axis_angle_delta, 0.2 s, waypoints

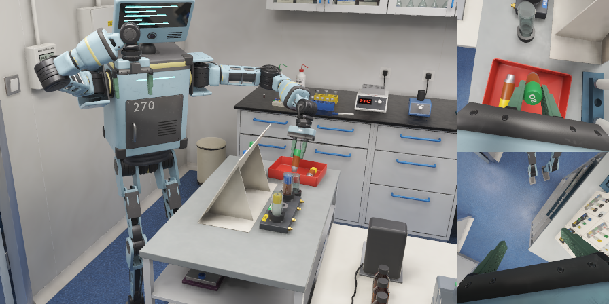R 389 -187 431, 0 0 -100, 0 100 0, 110. L 484 488 106, 24 -35 -91, -82 -58 1, 30. Base. Camera 1976 -692 840, -81 46 -36, 49 87 1

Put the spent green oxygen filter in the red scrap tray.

right position: 0.0 0.0 0.0
left position: -0.1 0.1 -2.5; rotation: 0.53 -0.40 0.74 0.1; gripper: 2.5
base: 0.0 0.0 0.0
